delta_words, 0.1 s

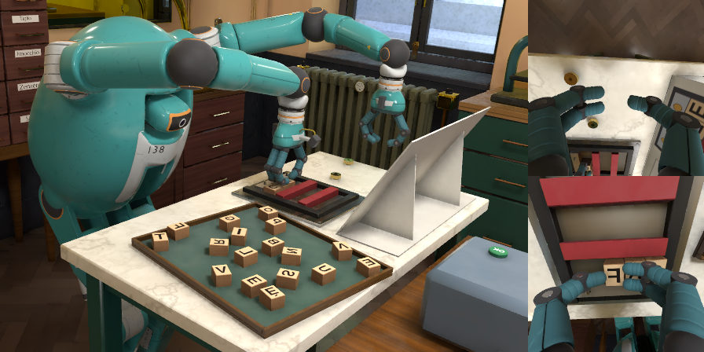R 82 494 1318, 0 100 -1, -63 -1 -78, 20, tips 0 -21 130, 12 16 131, -12 16 130. L 336 443 1499, 0 100 1, 78 1 -63, 28, tips 0 23 130, 12 -22 131, -12 -22 131. Base. Camera 523, 2 34 94, 100 -6 0

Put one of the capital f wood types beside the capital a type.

R open 1t500499500i500501500m500501500 L right 0 close 1t500501500i500500500m500500500 B500500500
